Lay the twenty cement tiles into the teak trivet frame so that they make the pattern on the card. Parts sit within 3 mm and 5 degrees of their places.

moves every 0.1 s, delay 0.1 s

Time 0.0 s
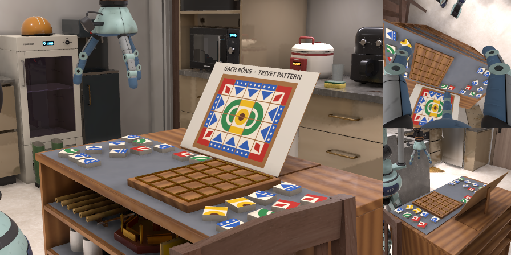C512 R459533529501600500446500584142t500418647i571541647m429541647e414438462

hold
B501502501
B505506502
B510512504
B515519507
B519524509
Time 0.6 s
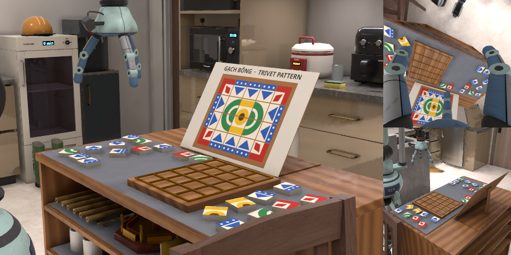C512 R459533533501600501445500584142t500418647i571541647m429541647e414438465

B523528511
B525532512
B527535513
B528536513
B529535513
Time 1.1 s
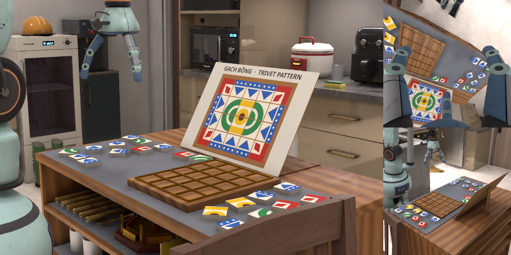C512 R457533560501600500441500581142t500418647i571541647m429541647e416438490

B528534513
B525532512
B522529510
B520525509
B516520508
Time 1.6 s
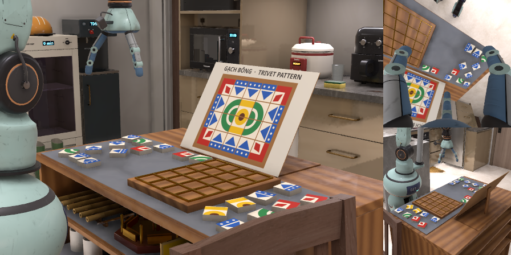C512 R455533581501600500438500579142t500418647i571541647m429541647e417438508

B512514506
B507508503
hold
hold
hold
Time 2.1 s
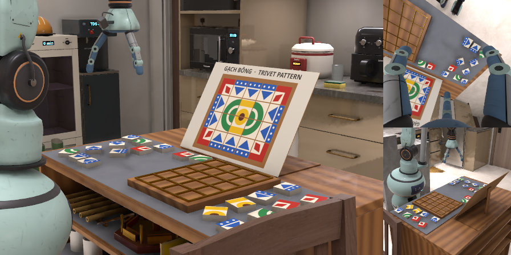C512 R454533589501600500437500578142t500418647i571541647m429541647e417438517

hold
hold
hold
hold
R501505504500504500500t500503500i497498500m503498500
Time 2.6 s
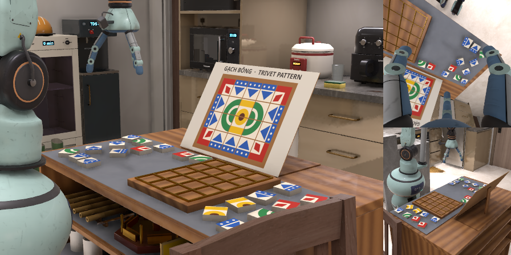C512 R454533589501600500437500578142t500418647i571541647m429541647e417438517

R501511509499509501500t500512500i490494500m510494500
R502519515498514502500i490494500m510494500
R503526521497519502500t500510500i491495500m509495500
R505534528496526503500t500507499i491495499m509495499
R505540533495531503500t500506500i491495500m509495500
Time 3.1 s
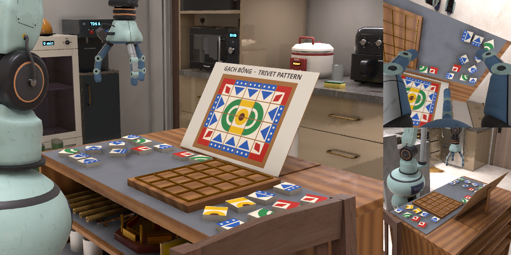C512 R455542596498600497458502591121t500431647i559534647m441534647e422440526

R506546536494534502500t500505500i490495500m510495500
R506549538494536502500t500506500i490494500m510494500
R506550539493537502500t500507500i490494500m510494500
R506549539492537501500t500508500i490494500m510494500
R505546537492535500500t500508500i496498500m504498500
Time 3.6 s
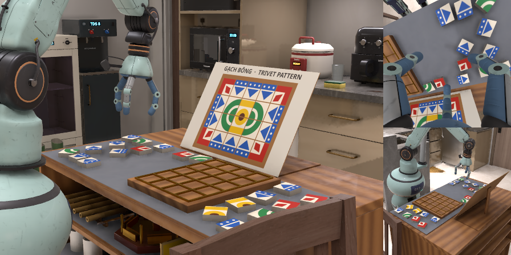C512 R458567616488599488522514596092t500441647i545526647m455526647e435454556

R504544533493532499500t500508500i496498500m504498500
R504538525494526499500t500508500i496498500m504498500
R503532517495521499500t500508500
R502524509496515499500t500502500i494497499m506497499
R501516504498510499500t500510499i485491497m515491497
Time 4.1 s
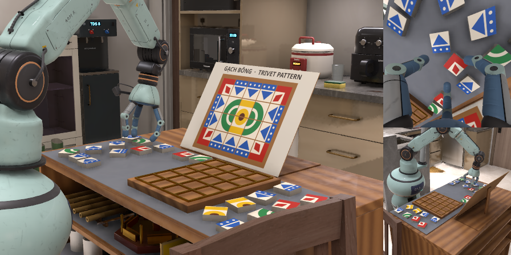C512 R459588630482597482566525571075t500453647i539522647m461522647e443474576

R500508501499505500500t500503499i497498499m503498499
R500502501500502500500t500502500i504502501m496502501
hold
R500500500
Ri502501500m498501500
